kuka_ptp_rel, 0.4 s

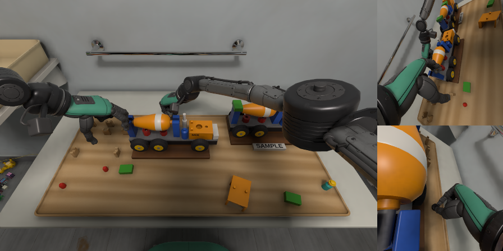R joints 84 3 -106 45 111 -35 -30, 611 74 775, 0 -1 -100, 48 87 -1, 0, tips 15 40 124, 16 57 125, 7 44 71, -10 40 63, -21 40 57. L joints 94 83 -96 125 92 -48 -13, 422 221 918, 0 2 -100, -61 79 2, 72, tips 15 -3 124, 23 -91 126, 6 -90 125, -10 -40 66, -22 -40 59. Torso joints 245. Base. Head 0 43. Camera 136 0 1292, 64 0 -77, 0 -100 0

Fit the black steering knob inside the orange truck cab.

R: PTP_REL {A1 2.84, A2 1.71, A3 -0.18, A4 3.84, A5 -1.00, A6 -0.94, A7 3.19}
R: SET_thumb({thumb_x 0.0, thumb_y -5.7, thumb_z 1.8})
R: SET_index({index_x -0.5, index_y 4.8, index_z 1.8})
R: SET_middle({middle_x 0.0, middle_y 0.1, middle_z -2.7})
R: SET_ring({ring_x 0.1, ring_y 1.0, ring_z -2.0})
R: SET_little({little_x 0.0, little_y 0.4, little_z -2.7})
L: PTP_REL {A1 0.00, A2 0.02, A3 0.00, A4 0.05, A5 -0.03, A6 0.00, A7 0.03}
